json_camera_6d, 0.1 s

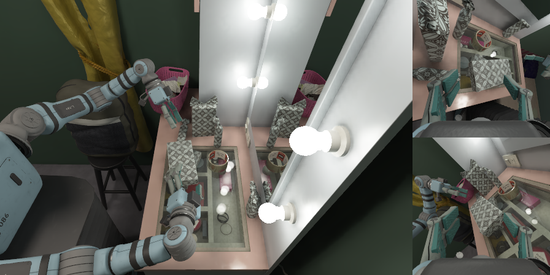R -59 131 752, 0 -48 88, 68 65 35, 90. L -122 -57 930, 46 86 22, -1 25 -97, 90. Camera 1559, 3 -67 -74
{"right": {"position": [-0.059, 0.131, 0.752], "rotation": [0.734, -0.595, -0.327, 0.679, 0.647, 0.347], "gripper": 0.090}, "left": {"position": [-0.122, -0.057, 0.930], "rotation": [0.889, -0.442, -0.120, -0.005, 0.252, -0.968], "gripper": 0.090}}

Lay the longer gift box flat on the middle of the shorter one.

{"done": true}
